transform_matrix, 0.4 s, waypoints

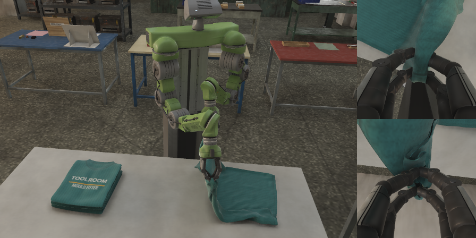R 619 -171 283, 41 -11 -91, 26 97 0, 0, tips 18 0 146, 18 8 148, -18 6 146, -18 -5 146. L 304 -19 285, 30 -5 -95, -15 -99 1, 0, tips 18 6 147, 18 -8 148, -18 -7 148, -18 4 146. Base. Camera 1479 -654 1160, -80 31 -51, 35 94 1
right matrix: -0.877 0.256 0.408 0.619 0.230 0.967 -0.112 -0.171 -0.423 -0.004 -0.906 0.283; gripper: 0.000; thumb: 0.018 0.000 0.146; index: 0.018 0.008 0.148; middle: -0.018 0.006 0.146; ring: -0.018 -0.005 0.146
left matrix: 0.941 -0.147 0.305 0.304 -0.138 -0.989 -0.052 -0.019 0.309 0.007 -0.951 0.285; gripper: 0.000; thumb: 0.018 0.006 0.147; index: 0.018 -0.008 0.148; middle: -0.018 -0.007 0.148; ring: -0.018 0.004 0.146
base: 0.000 0.000 0.000

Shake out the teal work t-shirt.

right matrix: -0.892 0.170 0.420 0.624 0.153 0.986 -0.073 -0.133 -0.426 0.000 -0.905 0.283; thumb: 0.018 0.033 0.119; index: 0.018 -0.042 0.105; middle: -0.018 -0.040 0.107; ring: -0.018 0.040 0.107
left matrix: 0.949 -0.066 0.307 0.298 -0.063 -0.998 -0.021 -0.006 0.308 0.001 -0.951 0.285; thumb: 0.018 -0.031 0.120; index: 0.018 0.043 0.104; middle: -0.018 0.043 0.104; ring: -0.018 -0.042 0.107
base: 0.006 0.011 -0.074
